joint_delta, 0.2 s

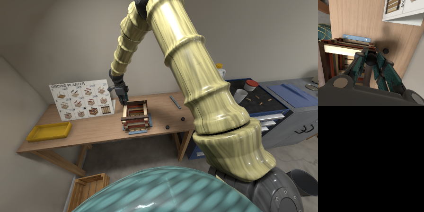R joints 127 1 16 91 158 39 143, 809 -91 180, 1 0 -100, 89 -45 0, 26. Torso joints 793. Base. Head -27 46. Camera 122 -37 783, 62 -32 -72, -45 -89 0

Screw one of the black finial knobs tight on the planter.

R486539544500409522324513 B500500500
